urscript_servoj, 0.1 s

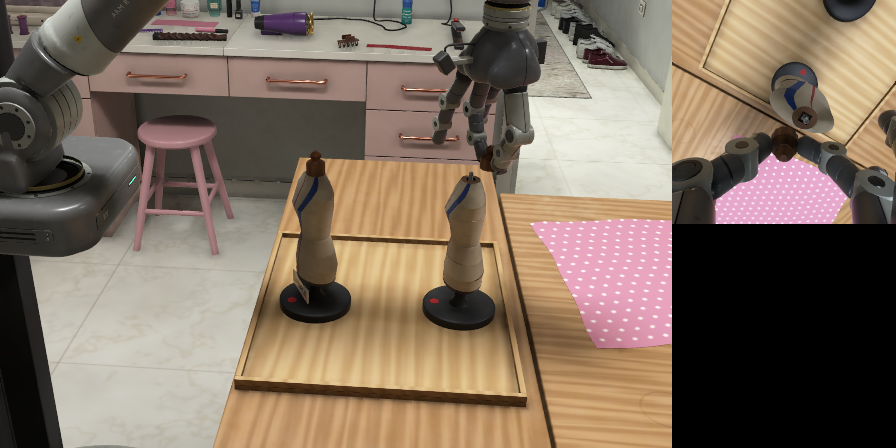R joints 1 38 1 61 -30 97 -149, 725 -12 280, 0 -1 -100, -48 88 0, 21, tips 0 -23 175, 30 94 176, 0 21 178, -30 95 176. Torso joints 775. Camera 615 -1106 722, -9 88 -46, 99 10 1
servoj([0.0234, 0.6707, 0.0117, 1.0583, -0.5287, 1.6959, -2.6003])
rq_move(220)
set_thumb([0.000, -0.023, 0.175])
set_index([0.030, 0.094, 0.176])
set_middle([0.000, 0.021, 0.178])
set_ring([-0.030, 0.095, 0.176])
set_torso([0.775])

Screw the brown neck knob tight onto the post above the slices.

servoj([0.0381, 0.6181, 0.0621, 1.1348, -0.5458, 1.6642, -2.7764])
rq_move(244)
set_thumb([0.000, -0.009, 0.170])
set_middle([0.000, 0.001, 0.170])
